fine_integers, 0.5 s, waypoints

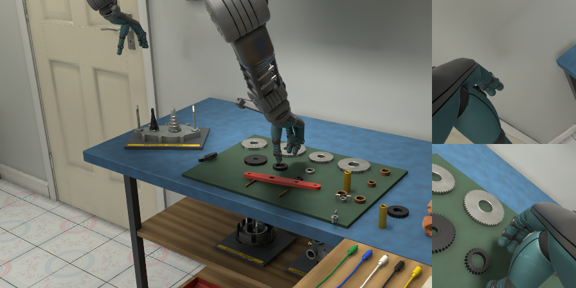R 299 -320 861, 1 -1 -100, 96 29 0, 49, tips 15 15 124, 24 79 125, 7 79 125, -10 40 66. L 299 490 1012, 1 0 -100, -99 -17 -1, 96, tips 15 12 123, 21 -106 124, 4 -106 125, -13 -107 122. Base. Camera -648 -1366 1473, 53 76 -38, 81 -59 -5
29930,-32049,86150,18697,25135,-40,4943,1524,1458,12393,2371,7901,12547,661,7900,12535,-984,4038,6584,29948,49046,101197,-23976,20179,-45,9600,1505,1197,12309,2109,-10565,12424,396,-10619,12530,-1255,-10690,12154,0,0,0

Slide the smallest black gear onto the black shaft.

29875,-30122,84032,18766,25230,-112,4941,1529,1464,12394,2368,7971,12529,654,7984,12523,-990,4078,6564,29923,49079,101201,-23975,20179,-39,9600,1503,1196,12310,2112,-10564,12424,395,-10617,12530,-1256,-10690,12154,-11,14,2
